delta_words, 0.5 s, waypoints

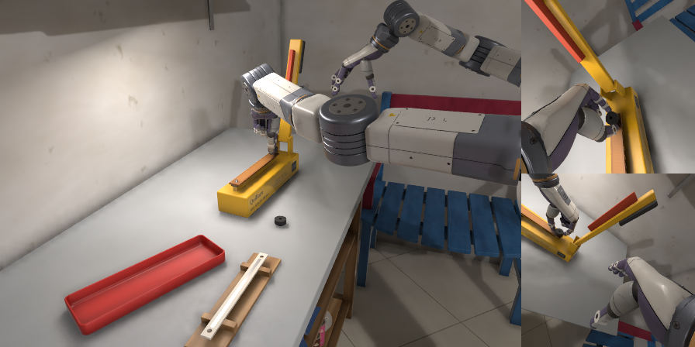R 259 253 1095, 0 100 0, -87 0 50, 96, tips 15 -12 123, 21 106 124, 4 106 125, -13 107 122, -28 104 102. L 21 374 1003, 0 100 -1, -14 0 -99, 15, tips 15 -24 125, 15 -64 126, 6 -44 74, -10 -40 66, -21 -39 59. Base. Camera 475, -1 41 91, 100 3 0

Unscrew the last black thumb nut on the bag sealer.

R near 1 L left 1 down 1 near 1 ccw 45 close 15t502482496i502515496m500500495r500500495l502500496
